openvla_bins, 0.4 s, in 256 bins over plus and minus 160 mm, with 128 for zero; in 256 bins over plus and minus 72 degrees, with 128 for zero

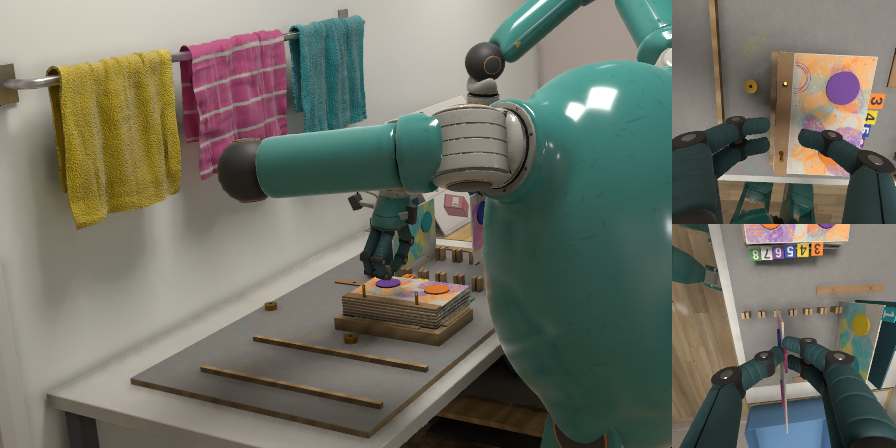R 267 -69 1878, -1 95 30, -85 -17 51, 0, tips 0 -7 144, 12 6 146, -12 7 146. L 89 86 1712, -6 94 34, 54 -25 80, 27, tips 0 23 130, 12 -21 131, -12 -21 131. Base. Camera 655, -7 -96 -26

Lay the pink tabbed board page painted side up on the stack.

117 73 113 121 138 134 0 128 128 128 128 128 128 128 128 128 134 107 119 136 124 142 55 128 128 128 128 128 128 128 128 128 128 128 128
